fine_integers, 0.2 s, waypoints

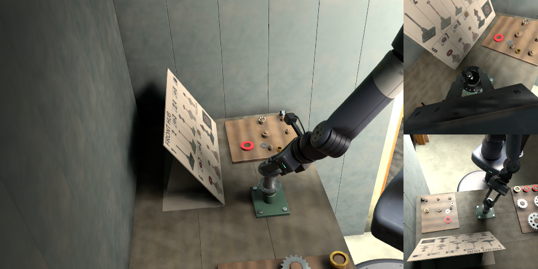R 427 231 951, 71 3 -71, 4 -100 0, 37. Camera -61 926 1727, 58 -54 -62, -73 -68 -9
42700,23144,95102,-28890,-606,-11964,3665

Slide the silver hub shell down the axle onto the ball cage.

42680,23149,94941,-28880,-605,-11988,3083
